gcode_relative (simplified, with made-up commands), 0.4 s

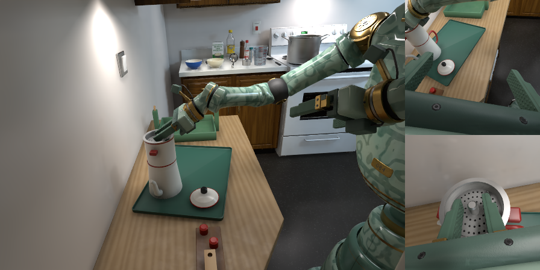R 699 -255 1015, 84 -7 -54, -8 -100 0, 28. L 338 -7 1139, 27 -82 -50, -93 -8 -36, 110. Base. Camera 637 428 1350, -10 -89 -45, -99 13 -5

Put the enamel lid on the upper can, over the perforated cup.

T1 G91 G1 X-3.0 Y0.2 Z6.1 A0.0 B0.0 C0.0 S28.6
